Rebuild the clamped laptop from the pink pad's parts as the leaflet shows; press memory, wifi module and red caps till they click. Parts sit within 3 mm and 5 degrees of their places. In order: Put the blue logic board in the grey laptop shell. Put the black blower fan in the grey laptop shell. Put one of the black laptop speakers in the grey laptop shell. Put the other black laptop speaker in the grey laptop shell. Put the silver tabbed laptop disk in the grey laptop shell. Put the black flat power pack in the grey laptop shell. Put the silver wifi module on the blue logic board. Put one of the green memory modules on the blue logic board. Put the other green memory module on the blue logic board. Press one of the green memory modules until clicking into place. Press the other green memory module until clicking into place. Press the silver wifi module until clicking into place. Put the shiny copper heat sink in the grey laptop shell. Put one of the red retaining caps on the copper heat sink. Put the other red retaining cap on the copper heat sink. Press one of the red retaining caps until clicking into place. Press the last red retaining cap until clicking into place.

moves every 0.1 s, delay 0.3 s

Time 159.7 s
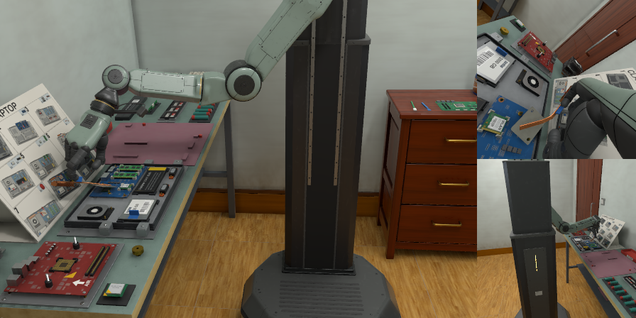C525 R395639542478597502459493409033t522531628i518613633m508553583r486548575e500591580

R504498558500523497500i499502502r500500501
R505499557500523498500i499506503
R504499559499523498500i499504502
R504500562499523498500
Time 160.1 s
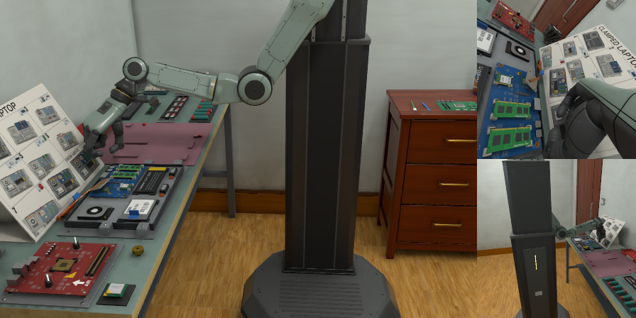C525 R399640573486599508429496430012t522532628i524576628m508552589r486548579e509597589

R504500563499524498500
R504501561498524498500
R504501561498524498500
R504501561499523499500
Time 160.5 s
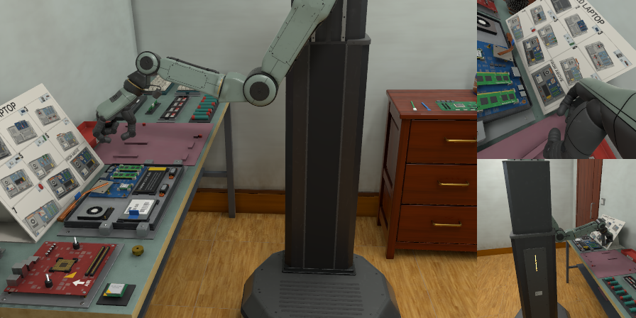C525 R402640599492599510409497458015t522532628i523581630m508552589r486549580e514600595

R504502561499523499500
R504502561498524499500
R504503561498524499500
R504503561498523500500
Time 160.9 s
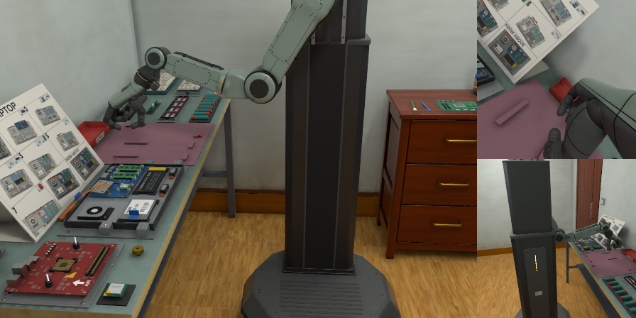C525 R404640625497600508400498493015t522532628i523581630m508552589r486549580e516600602

R505504560498523500500
R504505558499522500500
R504506552499520500500
R503507545499517501500
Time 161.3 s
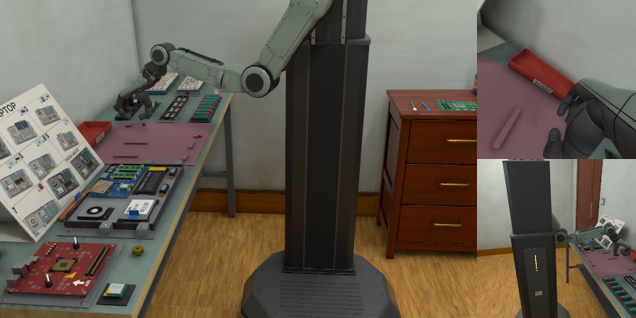C525 R407641652500600503404499528015t522532628i523581630m508552589r486549580e515598610

R503510535500513501500
R502510525500510500500
R501507512500505500500
R500502504
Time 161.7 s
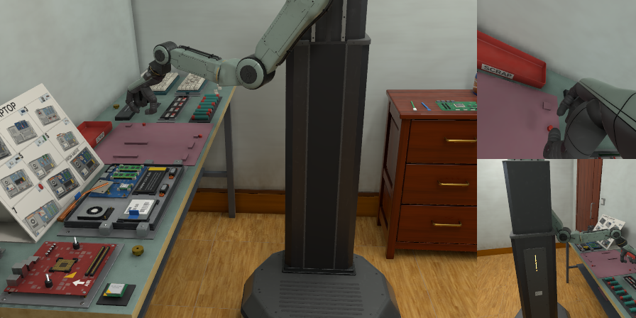C525 R409644673500600500416500554015t522532628i523581630m508552589r486549580e511594617

hold
hold
R498507496t500503500i500497500
R496513493t500501500i500498500
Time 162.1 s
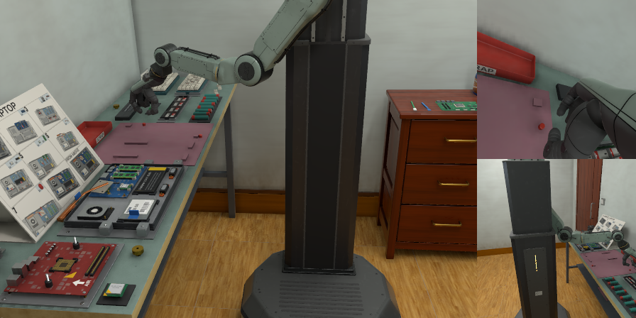C525 R409647678500600500419500559015t522532628i523581630m508552589r486549580e510592620

R496516493t501506499i501494498m500500498r500500498
R496515494t500501500i500498500m500501501r500499500
R498513497i500498500m500500501
R500509499t500505498i501494498m500500498r500500498
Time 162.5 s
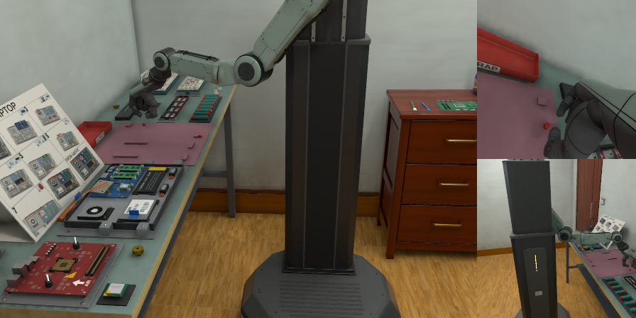C525 R408650676500600500419500559012t522534628i523579630m508552589r486549580e510592619

R501506500t500501501i500500501m499500500r500501500
R501505500t500503500i500498500m499500500r500501500
R500503500t499498501i499503501m500500502r500500502
Rt500498500
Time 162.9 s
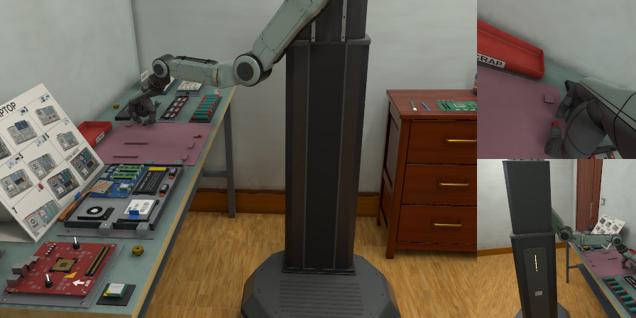C525 R407655675500600500419500559005t523538627i524573629m508552588r486548578e509592619

hold
hold
Rt500501500i500499500
Rt500504500i501496500
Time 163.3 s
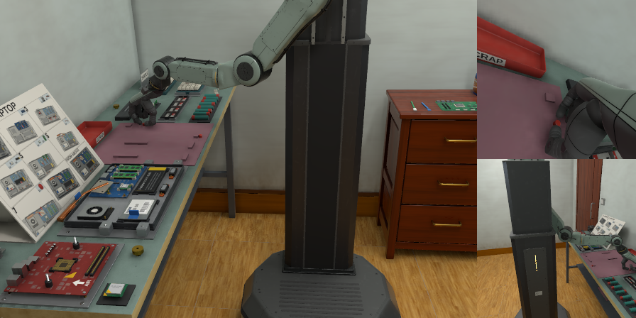C525 R407657675500600500419500559008t522536628i524576630m508552590r486548580e509592619

hold
Rt500503500i501495500
Ri500496500
Rt500501500i500496500
Rt500503500i500495500
Rt500499500i500499500
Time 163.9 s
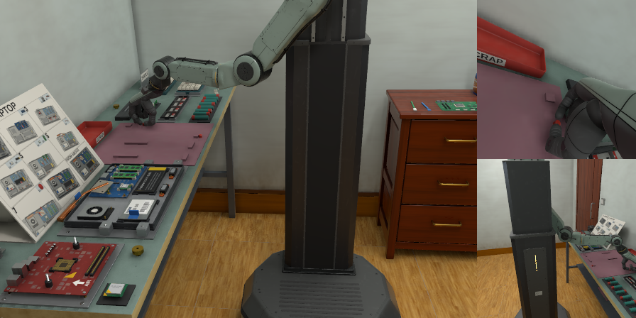C525 R407656675500600500419500559003t522540628i525572630m508552590r486548580e509592619

Rt500502499i500498499m500500499r500500499
Rt501505497i501496497m500500496r500500496
Rt501507497i501494497
R500497500i501495497m500500496r500500496
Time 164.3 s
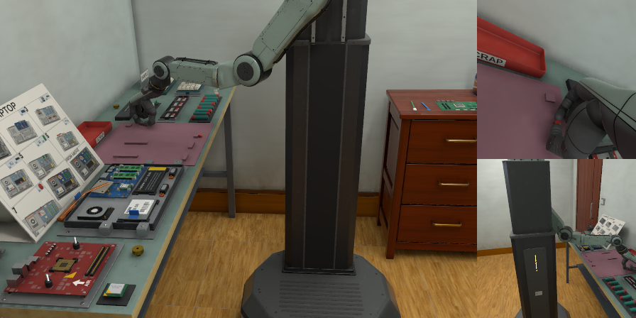C525 R407656675500600500419500559000t522541629i524568631m508552590r486548580e509592619

R500494500t500507498i501493497m500500496r500500497
R500491500m500500496r500500497
R501488500m500500496r500501497
R500485500m500500496r500501497
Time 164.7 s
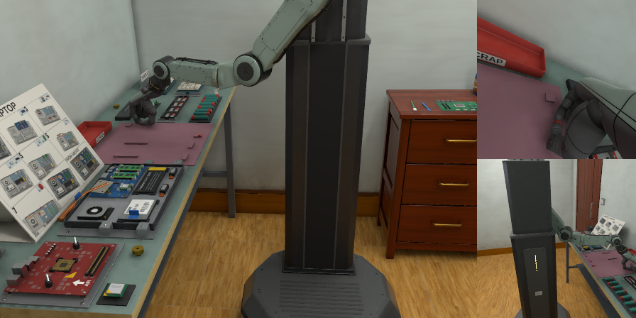C525 R407656675500600500419500559000t523542628i525568630m508552585r486548576e509592619

R500484500
R500489500m500500497r500501497
hold
Rt501506497m500501498r500501498
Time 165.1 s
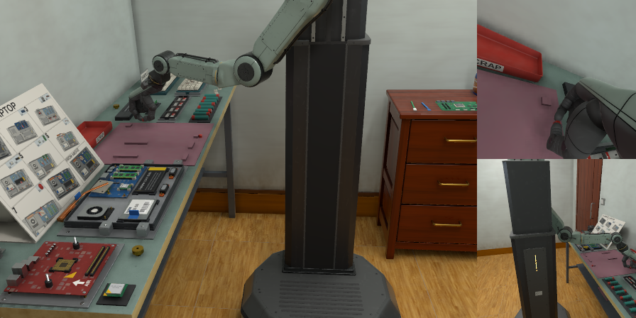C525 R407652675500600500419500559000t522542628i524568631m508552581r486549572e510592619

hold
R500499498m500501499r500501499
R500494488500499500500
R499488476500498500500
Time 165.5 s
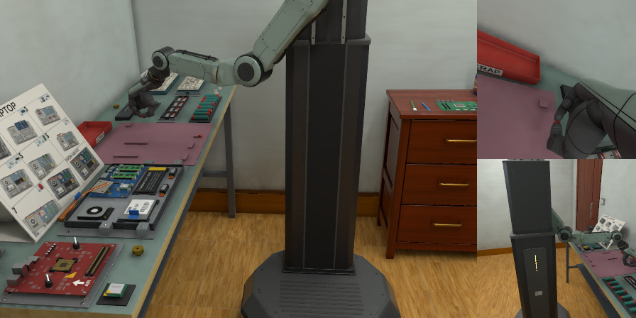C525 R407648675500600500419500559000t522542628i524568631m508552577r486550569e509592619

R499488464501496500500
R499491455500495500500
R499494447500494500500
R498495443500494499500
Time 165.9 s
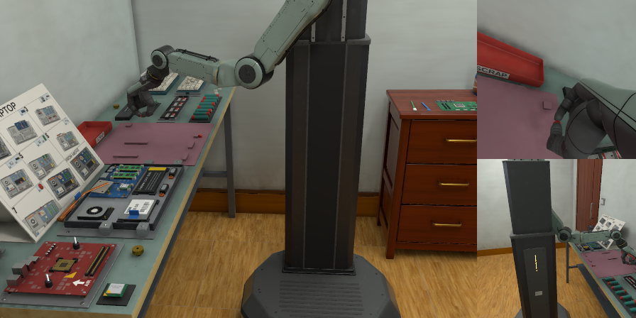C525 R407646670500600500418500558000t522542628i525568631m508554576r486551568e511594616

R498496441499493499500
R498496440499493500500
R499498440499493500500
R498498440499493500500
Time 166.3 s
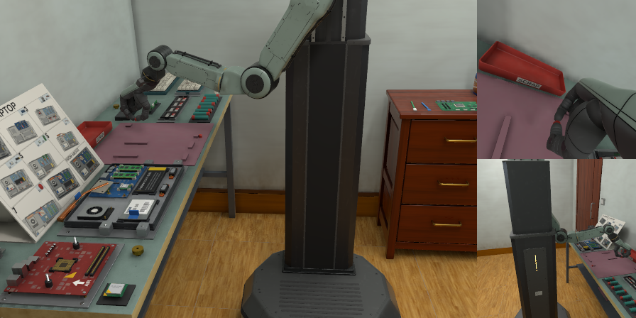C525 R406643648500600501414499551000t522542628i525568631m508554576r486551568e514599606

R498499441500493500500
R498500441500493499500
R499501441499493499500
R499501440499494500500
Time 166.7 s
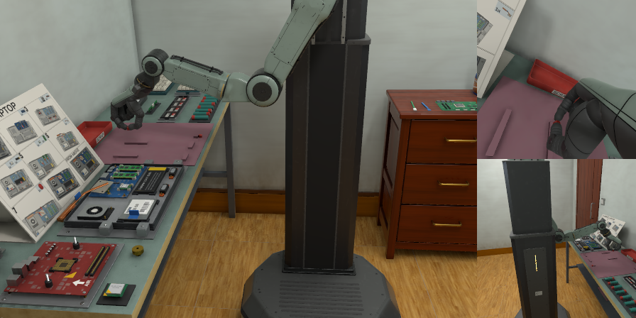C525 R405641625500600501410499543000t522542628i525568631m508554576r486551568e517601597

R499502441499494500500
R498502441499493500500
R498503441499493500500
R498503441500493500500
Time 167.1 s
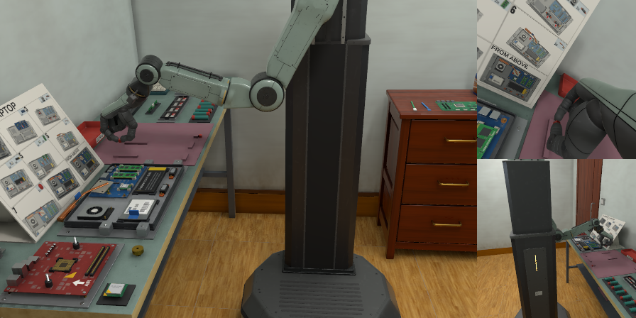C525 R404641595500600501405500532000t522542628i525568631m508554576r486551568e518602588

R499504444500494500500
R499505448499494500500
R499507455499495500500
R499508463499496500500
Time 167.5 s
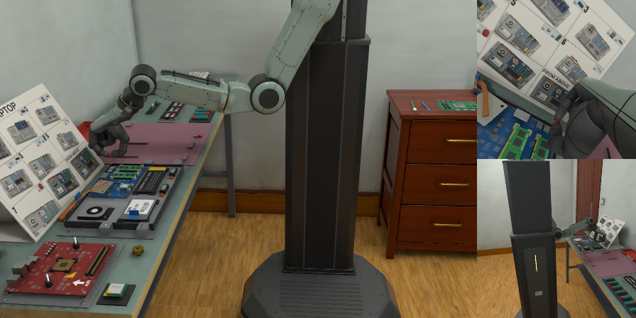C525 R402643569500600501402500522000t522542628i525568631m508554576r486551568e516601580

R499510476499497500500
R500512487499498500500
R500508495
R500502499
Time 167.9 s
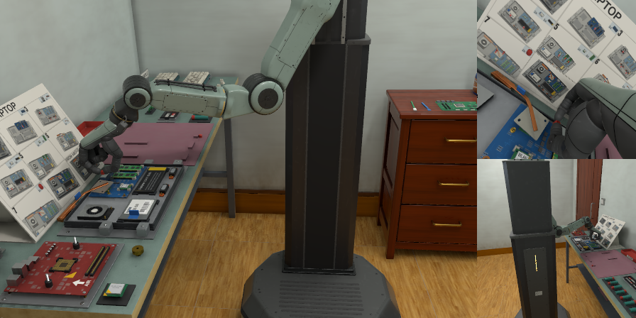C525 R402646549500600501401500515000t522542628i525568631m508554576r486551568e514599573

hold
hold
R501501500
R502501500500499501500
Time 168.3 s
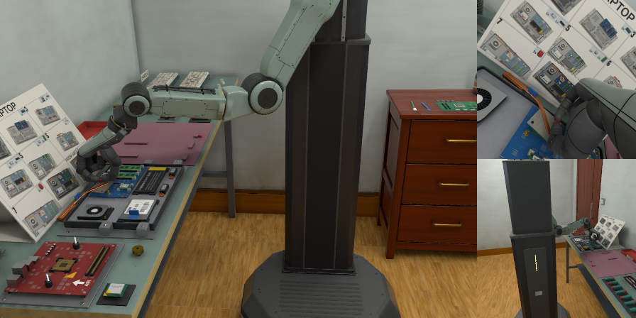C525 R401649545500600500401500513000t522542628i525568631m508554576r486551568e513598572

R502502500
R501503500
R501505500
R501505501
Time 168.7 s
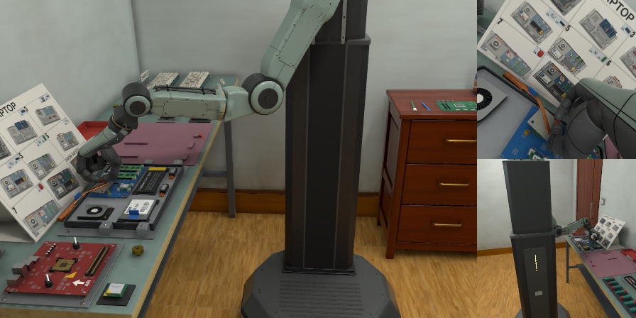C525 R402649545500600500401500513000t522542628i525568631m508554576r486551568e514599572

R501505501
R501506501
hold
hold
